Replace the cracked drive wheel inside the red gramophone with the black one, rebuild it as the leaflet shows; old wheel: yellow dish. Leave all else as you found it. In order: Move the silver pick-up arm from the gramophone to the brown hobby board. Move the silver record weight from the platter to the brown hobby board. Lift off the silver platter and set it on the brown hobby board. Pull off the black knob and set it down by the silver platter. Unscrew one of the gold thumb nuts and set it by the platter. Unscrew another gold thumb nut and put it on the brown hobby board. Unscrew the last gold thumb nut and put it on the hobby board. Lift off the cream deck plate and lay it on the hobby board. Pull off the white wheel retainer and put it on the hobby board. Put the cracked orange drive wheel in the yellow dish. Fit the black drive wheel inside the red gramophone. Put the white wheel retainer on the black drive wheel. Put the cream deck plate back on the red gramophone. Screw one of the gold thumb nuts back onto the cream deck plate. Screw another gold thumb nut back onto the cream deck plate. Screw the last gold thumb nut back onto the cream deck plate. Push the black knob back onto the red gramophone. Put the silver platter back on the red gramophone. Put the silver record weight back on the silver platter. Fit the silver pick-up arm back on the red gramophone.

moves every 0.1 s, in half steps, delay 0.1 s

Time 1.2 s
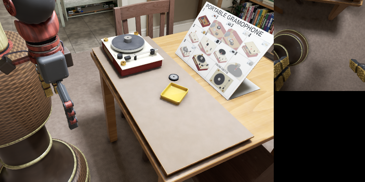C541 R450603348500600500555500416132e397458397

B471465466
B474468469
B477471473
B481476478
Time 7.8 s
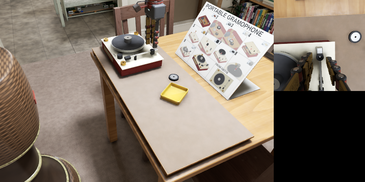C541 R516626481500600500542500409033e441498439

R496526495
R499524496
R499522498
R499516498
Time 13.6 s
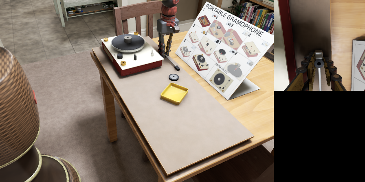C541 R534650500500600501591500542019e453535450

hold
hold
hold
hold
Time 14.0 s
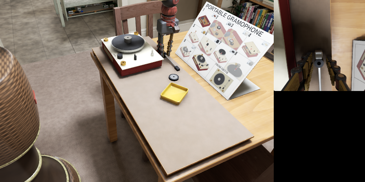C541 R534650500500600501591500542034e453535450

hold
R498478499
R498460499502500499515
R499442496502504499500
R495436495500512500500
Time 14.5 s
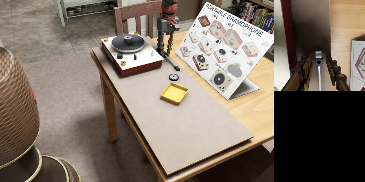C541 R534646500500600501591500542033e452532450

R483438498498530501500
R467448501498548501500
R447454502499564502500
R433452504501576502500
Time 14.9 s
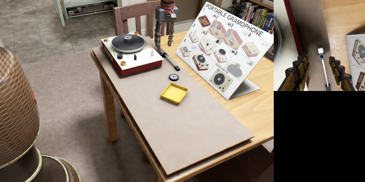C541 R531635500500600501598500522048e449521449

R423454506500582500500
R417458506498586501500
R414464505499588502500
R412466505499588502500
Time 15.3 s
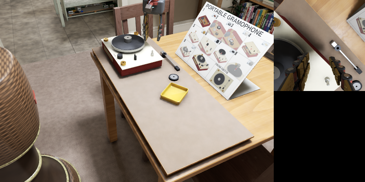C541 R515626501501600501593499464048e439504449

R414470505499588502500
R417472506501584502500
R429478505501572502500
R443482503501558502500
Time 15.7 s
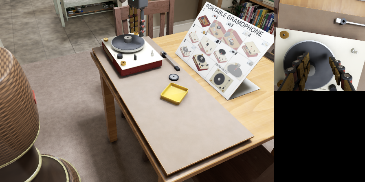C541 R495620503501600501547500412048e426489449

R459490501499540502500
R473494501501526502500
R485496498501514502500
hold
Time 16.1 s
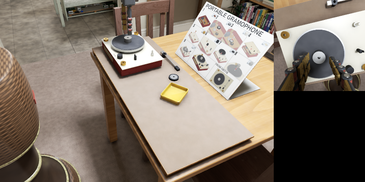C541 R487619504501600500523500403048e423487449

hold
hold
R499508498
R499520496
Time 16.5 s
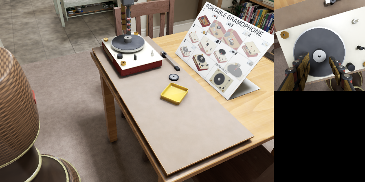C541 R487619504500600500521500402048e423487449

R499528496
R499524496
R499522496
R499522496
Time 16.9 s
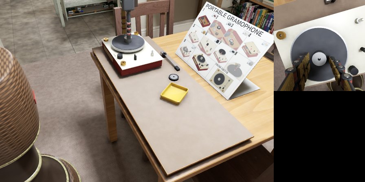C541 R487625504500600500521500402048e425490450

R499520498
R499518498
hold
R497502497
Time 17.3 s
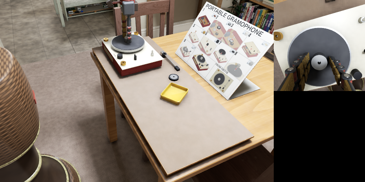C541 R487629504500600500521500402048e426492451

hold
R497496497500500500479
hold
hold
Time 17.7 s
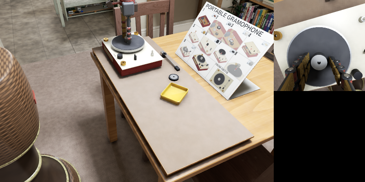C541 R487629504500600500521500402048e426492451

hold
hold
hold
hold
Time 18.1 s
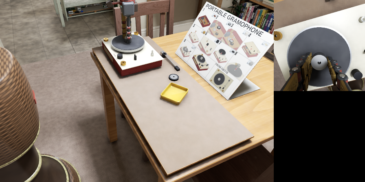C541 R487630504500600500521500402036e426492451

hold
R499494496
R499484496
R499474498
R499466498
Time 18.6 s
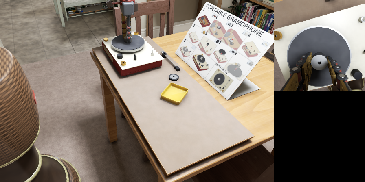C541 R487628504500600500521500402036e425491451

R499468498
R499478498
hold
hold
